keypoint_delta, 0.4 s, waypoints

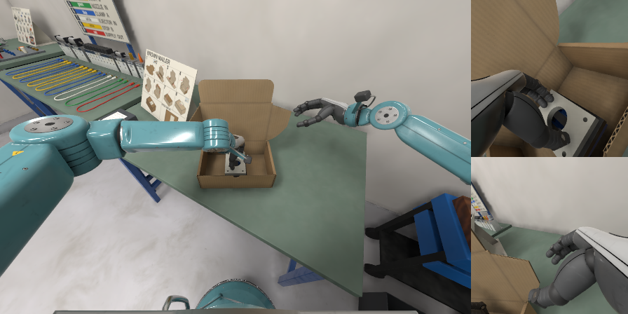R 217 311 453, -84 53 11, 13 1 99, 60, tips 15 10 124, 21 87 126, 4 84 125. L 3 443 378, 0 100 0, -34 0 -94, 56, tips 15 -11 125, 21 -82 125, 4 -82 125. Base. Head 0 49. Camera 1302, 0 75 66, 100 0 0

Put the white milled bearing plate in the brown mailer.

R474504507503499512499500486t500507500i500494500m500492500 L498514499502500504498500496t506496500i500500500m500498501 B500500500
